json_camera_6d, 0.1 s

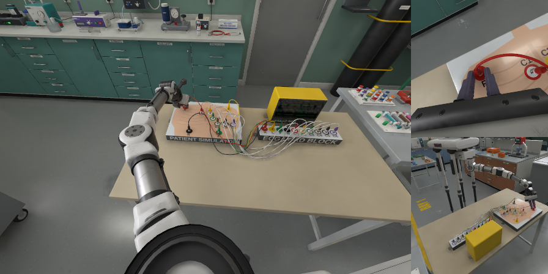R -120 -185 961, 21 14 97, 94 23 -24, 21. Base. Camera 1466, 0 -68 -74
{"arm": {"position": [-0.120, -0.185, 0.961], "rotation": [0.253, -0.963, 0.090, 0.945, 0.227, -0.237], "gripper": 0.021}, "base": [0.000, 0.000, 0.000]}

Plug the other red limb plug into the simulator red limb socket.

{"arm": {"position": [-0.120, -0.184, 0.961], "rotation": [0.253, -0.963, 0.089, 0.945, 0.226, -0.238], "gripper": 0.026}, "base": [0.000, 0.000, 0.000]}
